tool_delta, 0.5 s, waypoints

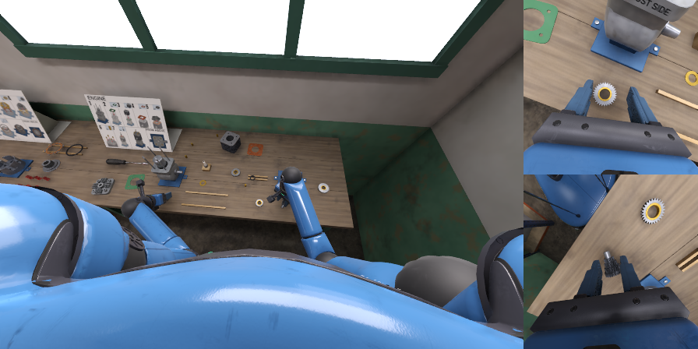R 103 791 310, -3 100 -4, -72 0 69, 34. L -504 821 348, -8 82 57, 99 0 14, 62. Base. Head 5 60. Camera 860, 0 87 50, 100 0 0

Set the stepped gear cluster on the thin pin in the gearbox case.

R511493507500494481500 L500500500 B500500500 E500499
